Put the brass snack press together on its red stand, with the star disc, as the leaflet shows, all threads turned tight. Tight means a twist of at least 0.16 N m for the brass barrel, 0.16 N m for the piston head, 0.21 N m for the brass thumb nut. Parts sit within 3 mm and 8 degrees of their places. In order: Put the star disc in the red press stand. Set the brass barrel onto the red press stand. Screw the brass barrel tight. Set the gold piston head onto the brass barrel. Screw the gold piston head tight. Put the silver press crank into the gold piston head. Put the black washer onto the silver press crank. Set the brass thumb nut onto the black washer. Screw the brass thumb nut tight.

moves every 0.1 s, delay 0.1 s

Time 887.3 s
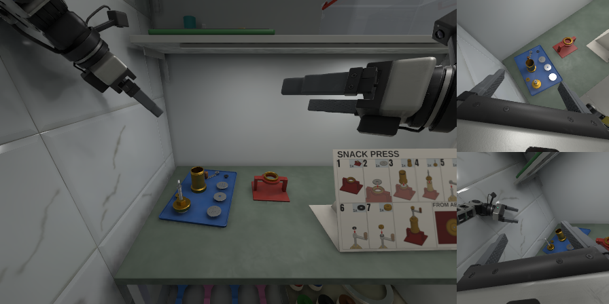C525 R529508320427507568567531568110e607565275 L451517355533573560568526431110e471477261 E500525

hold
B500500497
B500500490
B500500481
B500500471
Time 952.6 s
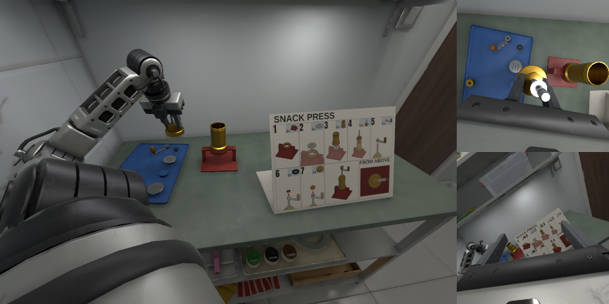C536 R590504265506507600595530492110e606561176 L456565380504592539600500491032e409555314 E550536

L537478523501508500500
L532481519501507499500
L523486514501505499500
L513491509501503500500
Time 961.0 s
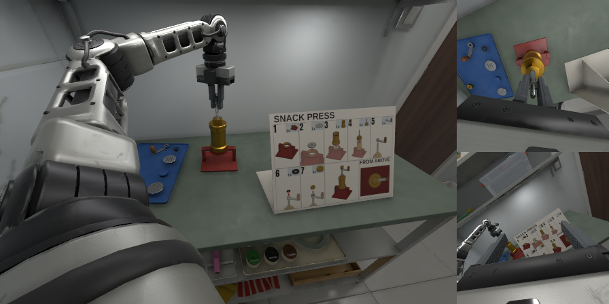C536 R590504265506507600595531492110e606561176 L491553387500600500586500449017e440514338 E550536

L500500499500557501500
L500500499500558500500
L500500499500558500500
L500500499500557500500
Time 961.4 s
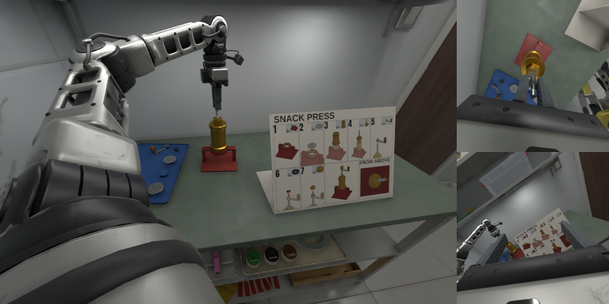C536 R590504265506507600595531492110e606561176 L491553387500600500520500402017e440515339 E550536

L500500499500557500500
L500500499500557500500
L500500499501558500500
L500500499501558500500
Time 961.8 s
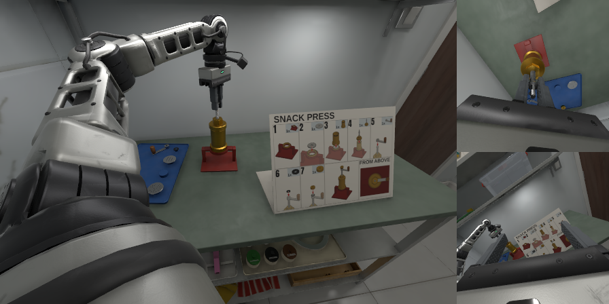C536 R590504265506507600595531492110e606561176 L491553387500600500441500419017e440514338 E550536

L500500499500557500500
L500500499500551500500
L500500499500539500500
L500500499500525500512
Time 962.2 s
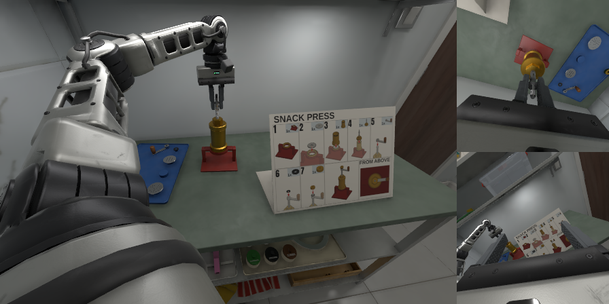C536 R590504265506507600595531492110e606561176 L491553387500600500401500487017e440514338 E550536

L500500499500512500500
hold
hold
hold
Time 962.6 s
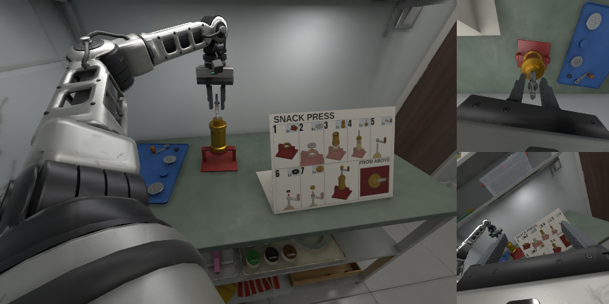C536 R590504265506507600595531492110e606561176 L491553387500600500400500509029e440514338 E550536

hold
L500500500500477500500e500504501
L500500500500453500500
L500500500500444500500
L500499500500444500500
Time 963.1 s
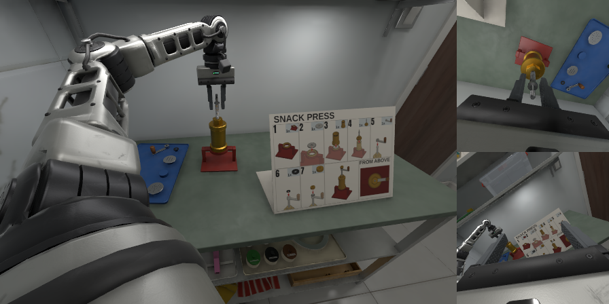C536 R590504265506507600595530492110e606561176 L491553387500600500403500476029e440515339 E550536

L500500500500444500500
L500500501500443499500e499502500
L500500500500443499500
L500501500500443500500
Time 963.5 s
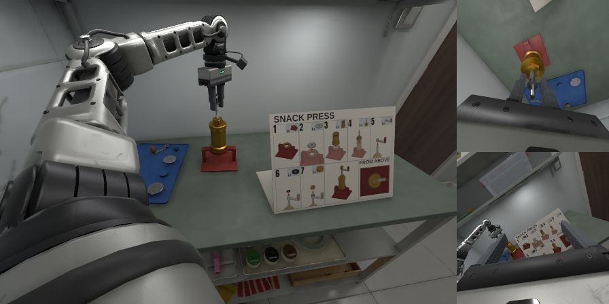C536 R590504265506507600595531492110e606561176 L491553387500600500452500412029e440514338 E550536

L501500500500444500500
L500499500500444500500
L499500500500443500500e500500500
L500500500500443500500
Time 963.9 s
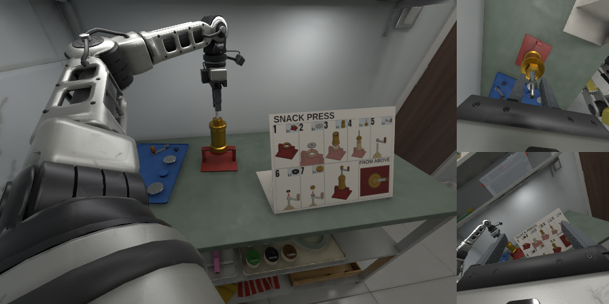C536 R590504265506507600595531492110e606561176 L491553387500600500533500406029e440513338 E550536

L500501500500444500500
L500499500500444500500
L500500500500443500500e500500500
L500500500500443500500
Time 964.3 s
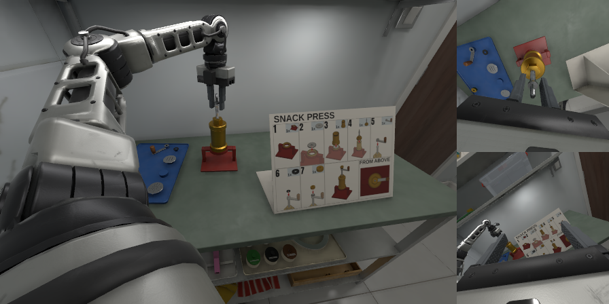C536 R590504265506507600595531492110e606561176 L491553387500600500592500461029e440512338 E550536

L500500500500444500500
L500500500500444499500
L500500500500443499500e499500500
L500500500500443500500
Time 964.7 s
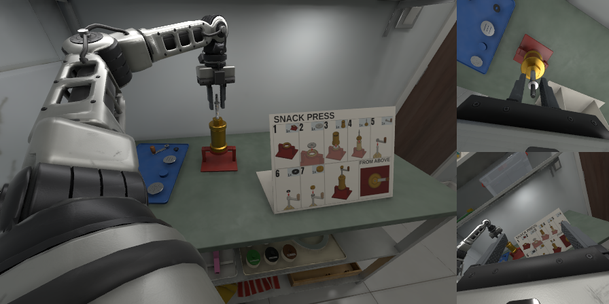C536 R590504265506507600595531493110e606561176 L491553387500600500591500542029e440511338 E550536

L500500500500444500500
L500500500500446500500
L500500500499458500500e501500500
L500500500500473500500
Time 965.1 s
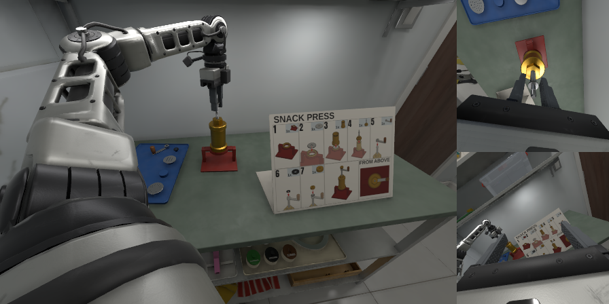C536 R590504265506507600595530493110e606561176 L491553387500600501530499595029e440511337 E550536

L500500500500487500500
hold
hold
L500501500500500500471
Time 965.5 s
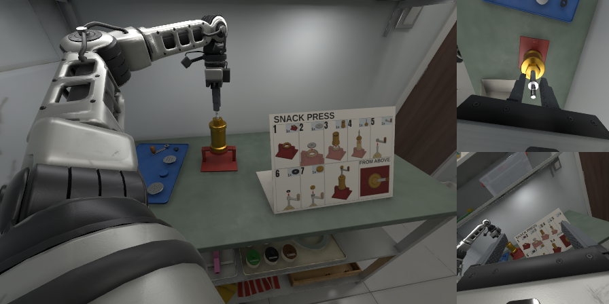C536 R590504265506507600595531492110e606561176 L491553387500600500505500600029e440511337 E550536

hold
hold
hold
L500500499500504500500
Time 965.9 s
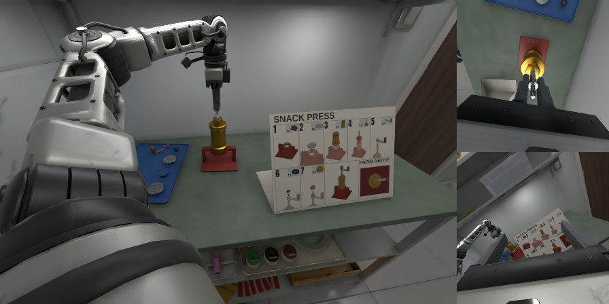C536 R590504265506507600595531492110e606561176 L491553387500600501505499600017e440511337 E550536

L500500499500524500500
L500500499500545500500
L500500499500555500500
L500500499500557501500e500504501
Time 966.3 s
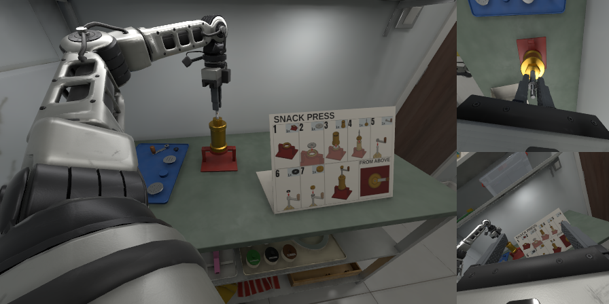C536 R590504265506507600595531492110e606561176 L491553387501600500538499593017e440511337 E550536

L500500499500557501500
L500500499500557500500
L500500499500557500500
L500500500500557500500
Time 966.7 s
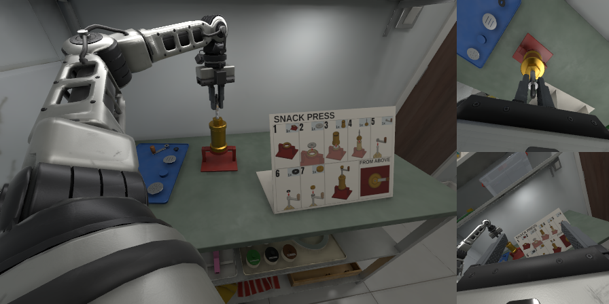C536 R590504265506507600595531492110e606561176 L491553387500600500594499535017e440512338 E550536

L500500500500557500500e500504501
L500500499500557500500
L500500499500557500500
L500500500501557500500
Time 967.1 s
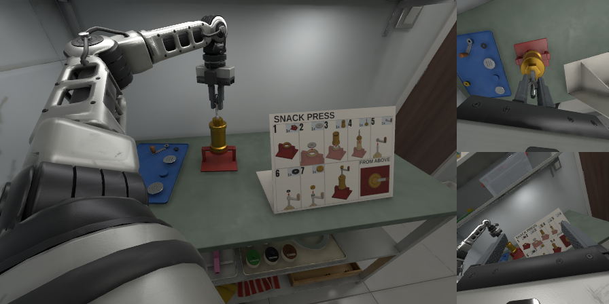C536 R590504265506507600595530492110e606561176 L491553387500600500589500454017e440513338 E550536

L500500500501557500500e500504502
L500500500501556500500
L500500499501556500500
L500500499501557500500
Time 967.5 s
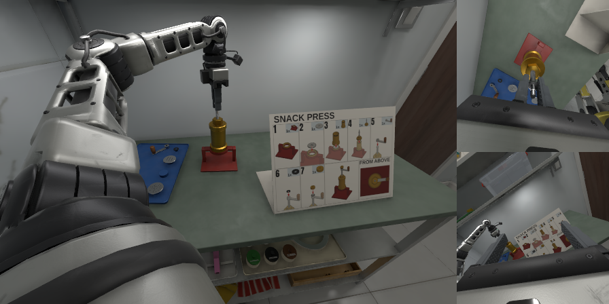C536 R590504265506507600595531493110e606561176 L491554387501600500525500403017e440514338 E550536

L500500499501557501500
L500500499500557501500e501503501
L500500499500557500500
L500500499500556500500
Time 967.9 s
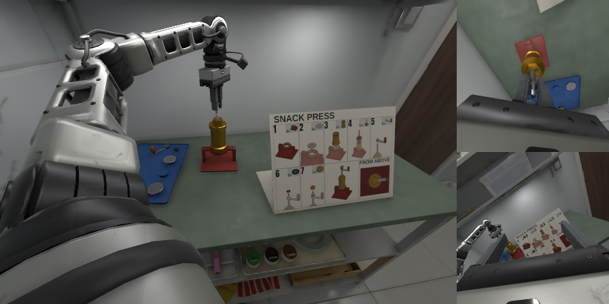C536 R590504265506507600595530492110e606561176 L491554387500600500445500417017e440514338 E550536

L500500499500556500500
L500500499500555500500
L500500499500545500500e500503501
L500500499500532500512
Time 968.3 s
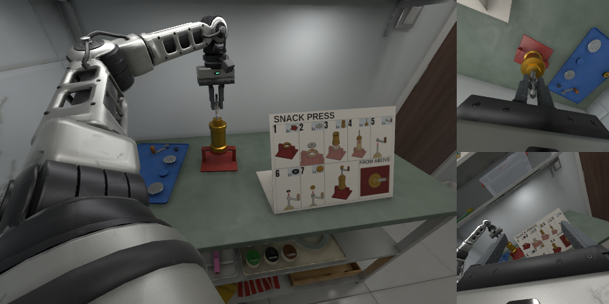C536 R590504265506507600595531492110e606561176 L491554387500600500401500484017e440514338 E550536

L500499499500517500500
hold
hold
hold
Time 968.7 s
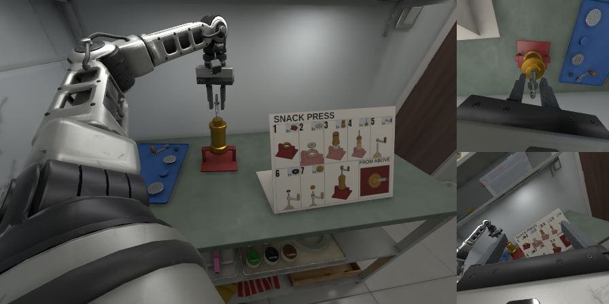C536 R590504265506507600595531492110e606561177 L491553387500600500401500514029e440515339 E550536

hold
L500500500500477500500
L500500500500453500500
L500500500500444500500
L500500500500444500500e501500501
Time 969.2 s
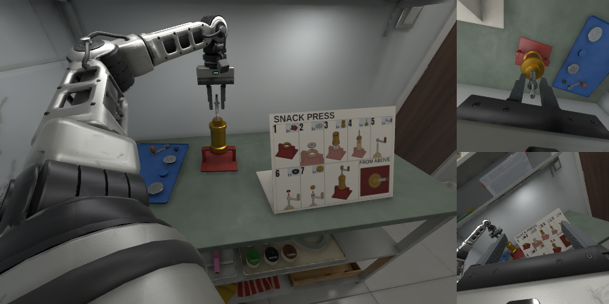C536 R590504265506507600595531492110e606561176 L491553387500600500402500481029e440514338 E550536

L500500500500444500500
L500501500500443500500
L500500500500443499500
L501500500500444499500e499502500
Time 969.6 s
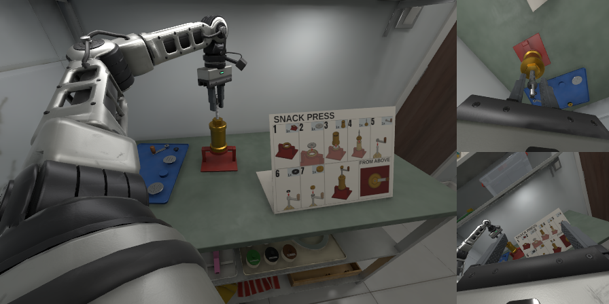C536 R590504265506507600595531493110e606561176 L491554387500600500448500414029e440514338 E550536

L500500500500444500500
L500500500500443500500
L500499500500443500500
L500500500500444500500
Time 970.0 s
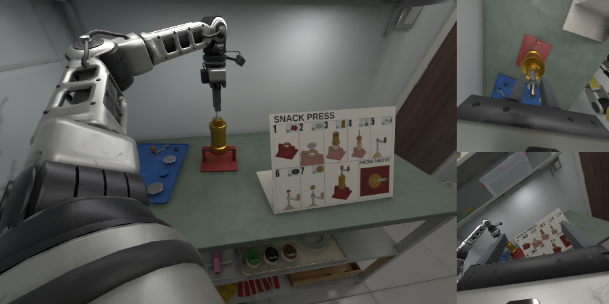C536 R590504265506507600595531492110e606561176 L491553387500600500529500404029e439514338 E550536

L500500500500444500500e500500500
L500500500500443500500
L500501500500443500500
L500500500500444500500e500499500
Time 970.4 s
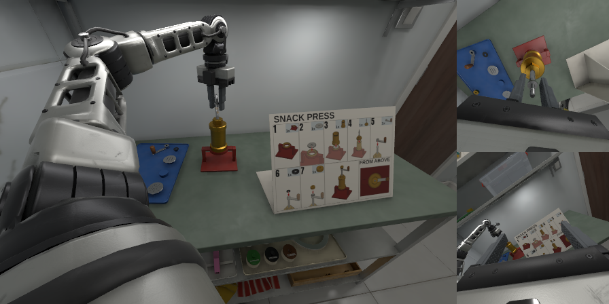C536 R590504265506507600595530492110e606561176 L491553387500600500590500457029e440513338 E550536

L500500500500444500500
L500500500500443500500
L500500500500443499500
L500500500500444499500e500499500
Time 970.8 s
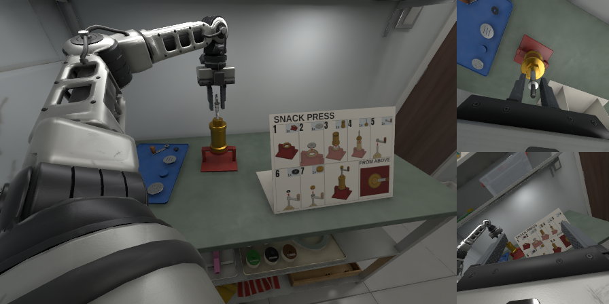C536 R590504265506507600595531492110e606561176 L491554387500600500592500538029e440512338 E550536

L500500500500444500500
L500500500500446500500
L500499500500457500500e500500500
L500500500499472500500
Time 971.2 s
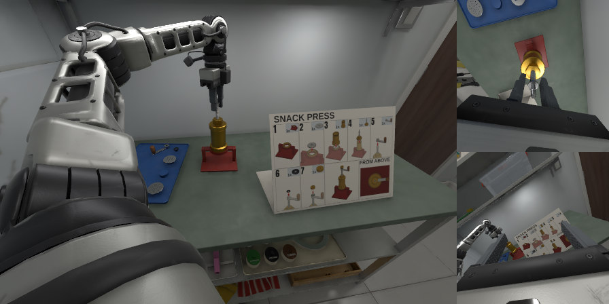C536 R590504265506507600595531492110e606561176 L491553387500600501535499594029e439511337 E550536

L500501500499486500500
L500500500500495500500
hold
L500500500500500500471
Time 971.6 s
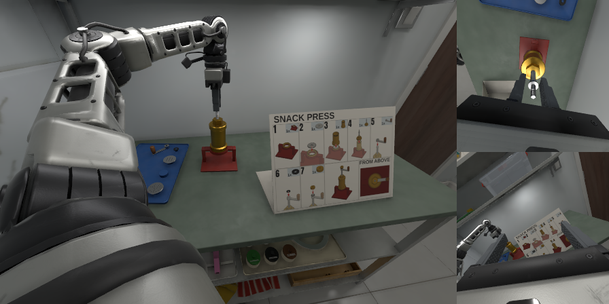C536 R590504265506507600595531492110e606561176 L491554387500600500509500600029e440511337 E550536

hold
hold
hold
L500500499500504500500
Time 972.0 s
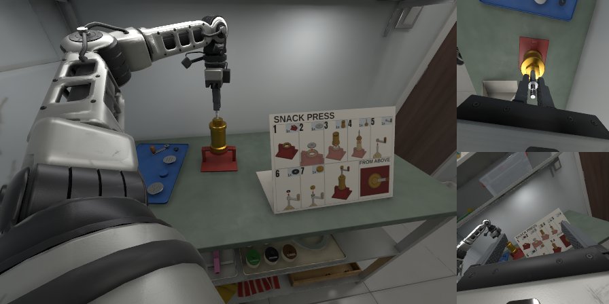C536 R590504265506507600595531492110e606561176 L491554387500600500509500600017e440511337 E550536

L500500499500524500500
L500500499500545500500
L500500499500555500500
L500500499500557500500e499505501
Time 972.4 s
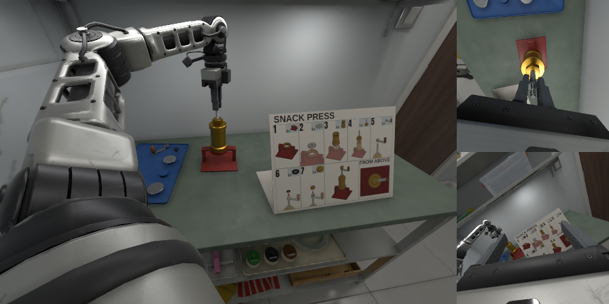C536 R590504265506507600595531492110e606561176 L491554387500600500541500591017e440511337 E550536

L500500500500557500500
L500500500500557500500
L500500500500557500500
L500500500500557500500
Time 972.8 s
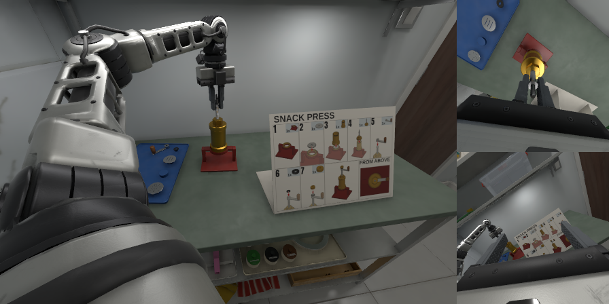C536 R590504265506507600595531492110e606561176 L491554387500600500595500531017e440512338 E550536

L500500500501557500500e499504501
L500500500501556500500
L500500500500556500500
L500500500500557500500
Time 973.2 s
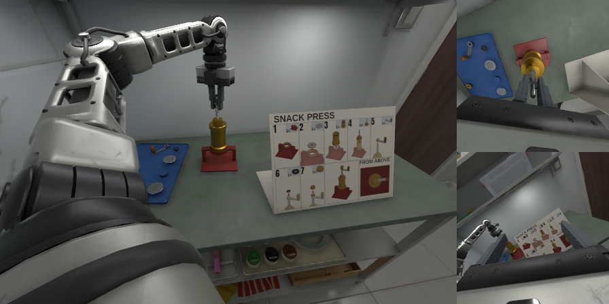C536 R590504265506507600595530492110e606561176 L491554387500600500587500450017e440513338 E550536

L500500499500557500500e499505501
L500500499500556500500
L500500500500556500500
L500500500501557500500
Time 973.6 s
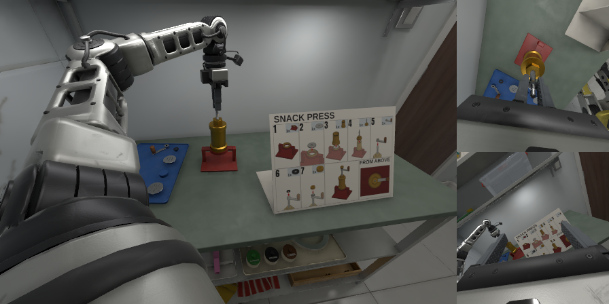C536 R590504265506507600595531492110e606561176 L491554387500600500522500402017e440514338 E550536

L500500499501557500500
L500500499500557500500e500503501
L500500499500557500500
L500500499500556500500
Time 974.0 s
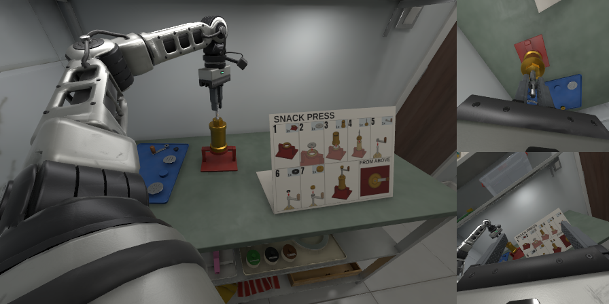C536 R590504265506507600595531492110e606561176 L491554387500600500442500419017e440514338 E550536

L500500499500556500500
L500500499500554500500
L500500499500541500500e500503501
L500500499500525500512
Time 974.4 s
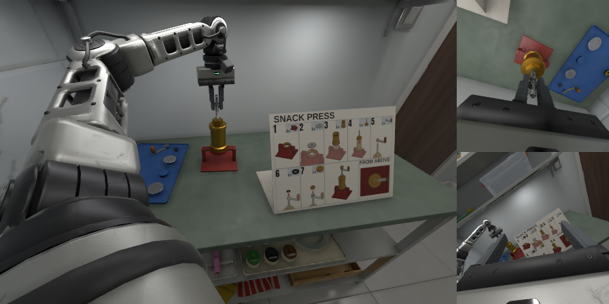C536 R590504265506507600595531492110e606561176 L491554387500600500401500487017e440514338 E550536

L500500499500512500500
hold
hold
hold
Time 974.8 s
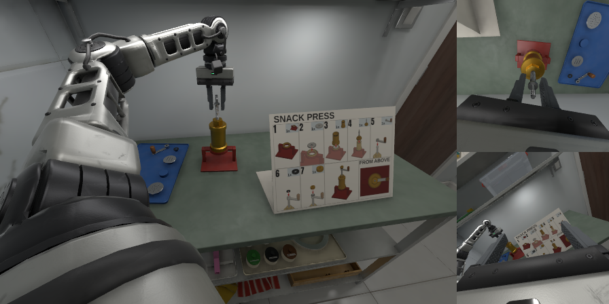C536 R590504265506507600595531492110e606561176 L491554387500600500401500511029e440515339 E550536

hold
L500500500500477500500
L500500500500453500500
L500500500500444500500
L500500500500444500500e500500500
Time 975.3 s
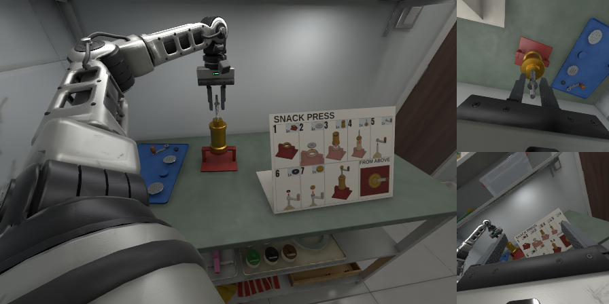C536 R590504265506507600595531492110e606561176 L491554387500600500403500478029e440514338 E550536

L500500500500444500500
L500500500500443500500
L500499500500443500500e500500500
L500500500500444500500
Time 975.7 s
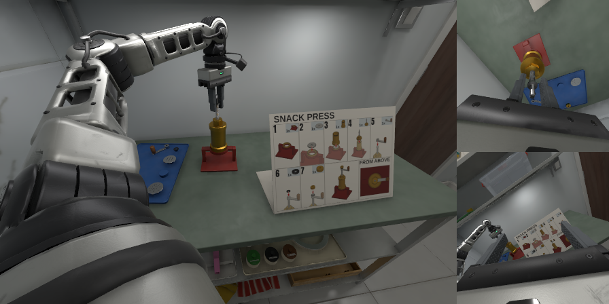C536 R590504265506507600595531492110e606561176 L491554387500600500451500413029e440514338 E550536

L500501500500444500500
L501500500500443500500
L500500500500443500500e500500500
L500500500500443500500
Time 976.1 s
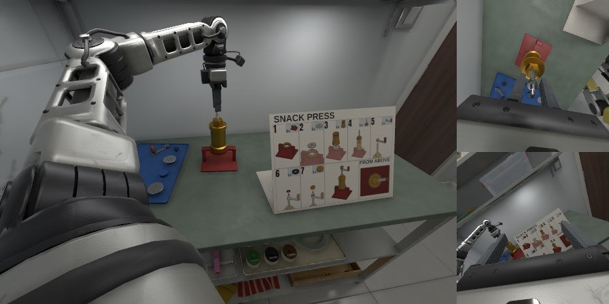C536 R590504265506507600595530492110e606561176 L491554387500600500532500405029e440513338 E550536

L499500500500444500500
L500499500500444500500
L500500500500443500500e500500500
L500500500500443500500
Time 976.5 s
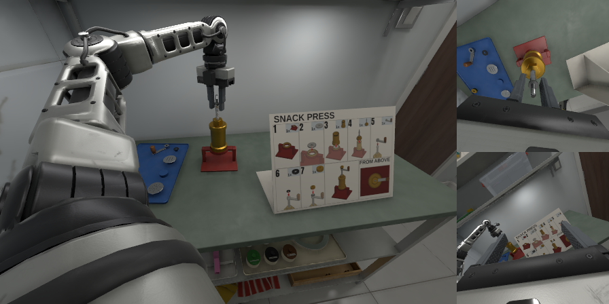C536 R590504265506507600595531492110e606561176 L491554387500600500592500460029e440512338 E550536

L500500500500444500500
L501500500500444500500
L500500500500443500500e500500500
L499500500500443500500
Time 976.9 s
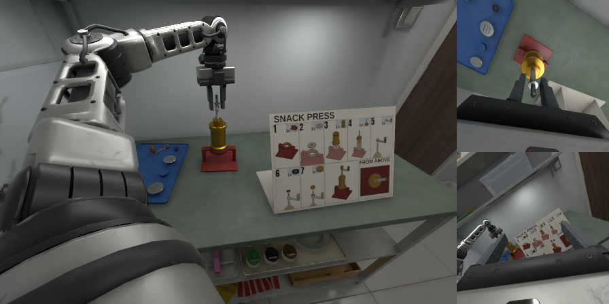C536 R590504265506507600595531492110e606561177 L491554387500600500591500541029e440512338 E550536

L500500500500444500500
L500500500500447500500
L500500500500459500500e500500500
L500500500500475500500
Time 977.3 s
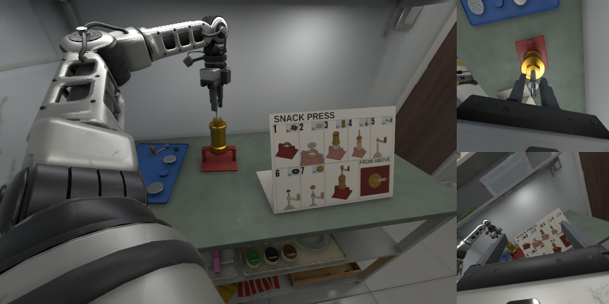C536 R590504265506507600595531492110e606561177 L491554387500600500532500595029e440511337 E550536

L500500500500488500500
hold
hold
L500500500500501500471
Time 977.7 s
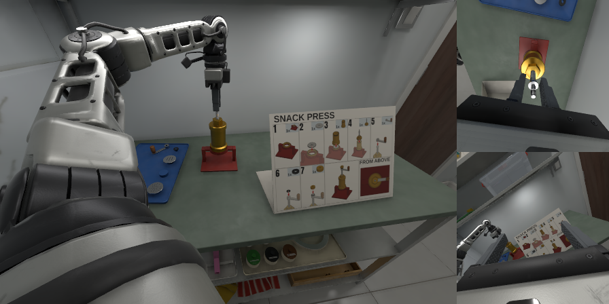C536 R590504265506507600595531492110e606561177 L491553387500600501508499600029e440511337 E550536

hold
hold
hold
L500500499499504500500
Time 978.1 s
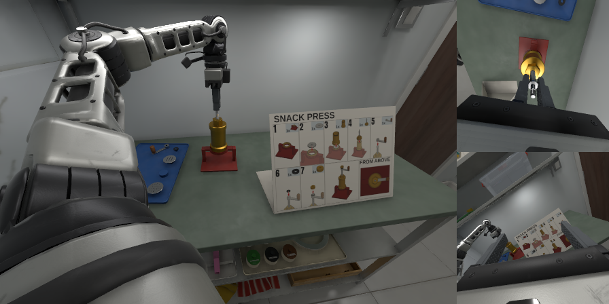C536 R590504265506507600595531492110e606561176 L491553387500600501509499600017e440511337 E550536

L500500499499523500500
L500501499500544500500
L500501499500554500500
L500501499500556500500e500504502
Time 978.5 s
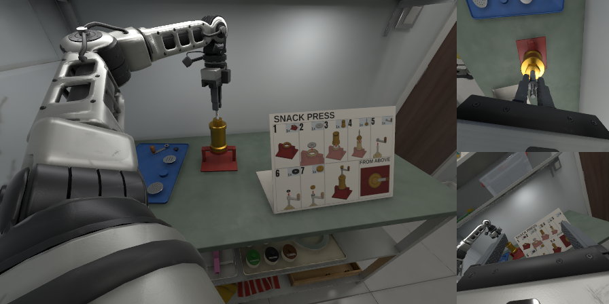C536 R590504265506507600595531492110e606561176 L491553387500600500541500591017e440511337 E550536

L500501499500557500500
L500501499500557500500
L500500499500557500500
L500500499500557500500e500505502
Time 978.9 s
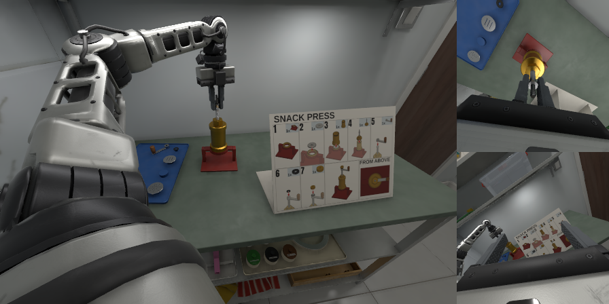C536 R590504265506507600595531492110e606561176 L491554387500600500595500531017e440512338 E550536

L500500499500557500500
L500500499500557500500
L500500499500556500500
L500500499501556500500
